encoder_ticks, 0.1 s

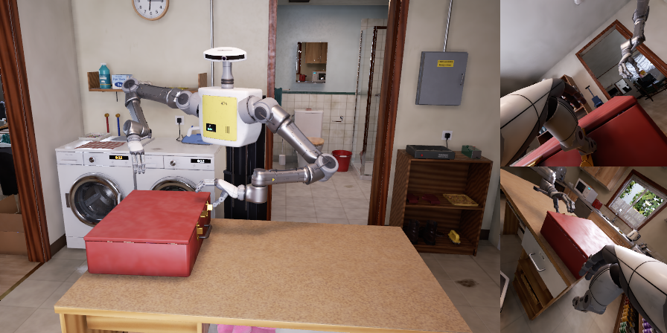R joints 30 100 -73 144 31 -13 32, 394 -283 188, 7 11 -99, 57 81 14, 44, tips 14 21 134, 25 81 135, 6 81 135, -11 82 132. L joints -10 53 -16 125 136 -25 -89, 438 167 151, 42 -70 -58, -30 49 -82, 76, tips 11 -5 134, 25 -97 135, 6 -97 135, -12 -97 132. Torso joints 805. Base. Camera 1660 1205 729, -80 -53 -27, -55 83 1
2389,3191,1215,3691,2404,1902,2413,44,14,21,134,25,81,135,6,81,135,-11,82,132,1939,2652,1862,3475,3593,1766,1038,76,11,-5,134,25,-97,135,6,-97,135,-12,-97,132,805,0,0,2048

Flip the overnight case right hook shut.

2389,3191,1215,3691,2405,1901,2413,44,14,21,134,25,80,135,6,81,135,-11,82,132,1943,2655,1864,3475,3593,1766,1042,75,11,-6,135,25,-97,135,6,-97,135,-12,-97,132,805,0,0,2048
